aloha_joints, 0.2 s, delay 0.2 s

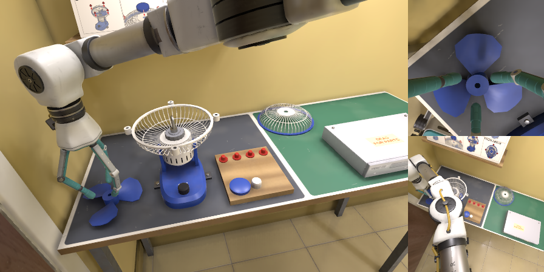R joints 73 -1 -88 32 -101 77 -53, 658 53 48, -1 0 -100, -7 -100 0, 47, tips 0 -30 199, 26 15 199, -26 15 200. Torso joints 420. Base. Camera 182 63 454, 69 -45 -57, -59 -80 -8
[1.271, -0.016, -1.534, 0.550, -1.771, 1.336, -0.921, 0.27, 0.000, -0.030, 0.199, 0.026, 0.015, 0.199, -0.026, 0.015, 0.200, 0.420, 0.000, 0.000, 0.000]

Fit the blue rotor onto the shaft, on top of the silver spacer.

[1.260, -0.021, -1.536, 0.536, -1.775, 1.318, -0.938, 0.27, 0.000, -0.030, 0.199, 0.026, 0.015, 0.199, -0.026, 0.015, 0.200, 0.420, 0.000, 0.000, 0.000]
